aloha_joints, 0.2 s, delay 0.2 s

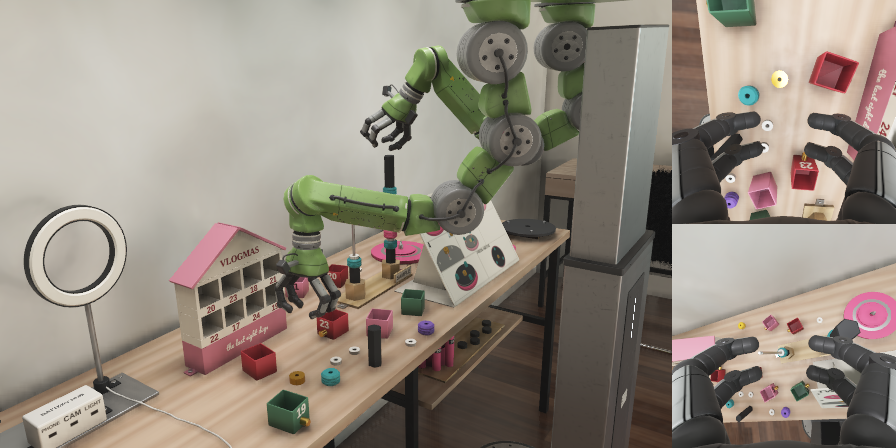R joints -31 -25 75 89 122 132 -99, 484 4 417, 55 16 -82, -15 -95 -28, 49, tips 18 -32 131, 18 33 131, -18 32 131, -18 -33 131. L joints 38 -14 38 79 132 123 -78, 367 451 131, -1 10 -99, 100 6 0, 46, tips 18 31 131, 18 -31 130, -18 -31 131, -18 31 131. Torso joints 826. Base. Camera -413 1283 674, 61 -74 -29, -78 -63 -4
[0.666, -0.249, 0.669, 1.371, 2.308, 2.148, -1.365, 0.37, 0.018, 0.031, 0.131, 0.018, -0.031, 0.130, -0.018, -0.031, 0.131, -0.018, 0.031, 0.131, -0.545, -0.430, 1.302, 1.552, 2.137, 2.313, -1.728, 0.39, 0.018, -0.032, 0.131, 0.018, 0.033, 0.131, -0.018, 0.032, 0.131, -0.018, -0.033, 0.131, 0.826, 0.000, 0.000, 0.000]

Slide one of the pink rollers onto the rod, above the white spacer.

[0.666, -0.249, 0.669, 1.371, 2.307, 2.148, -1.365, 0.36, 0.018, 0.030, 0.130, 0.018, -0.031, 0.130, -0.018, -0.030, 0.130, -0.018, 0.031, 0.131, -0.157, -0.510, 1.439, 1.508, 2.231, 2.497, -1.957, 0.39, 0.018, -0.032, 0.131, 0.018, 0.032, 0.132, -0.018, 0.032, 0.131, -0.018, -0.033, 0.131, 0.826, 0.000, 0.000, 0.000]
